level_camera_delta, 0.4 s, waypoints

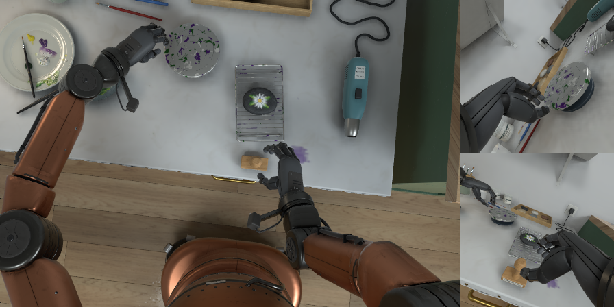R 77 816 51, -44 86 26, 29 -14 95, 43, tips 13 11 104, 18 67 105, 3 67 105, -10 68 102. L -155 859 318, 29 90 32, -60 43 -67, 12, tips 14 -28 104, 18 -53 105, 4 -53 105, -11 -53 102. Camera 922, 0 100 9, 100 0 0

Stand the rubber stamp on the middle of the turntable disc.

R494505502500500500501t500500500i500500500m500500500r500500500 L500506498500500500502t499502500i500500499m500500500r500500500
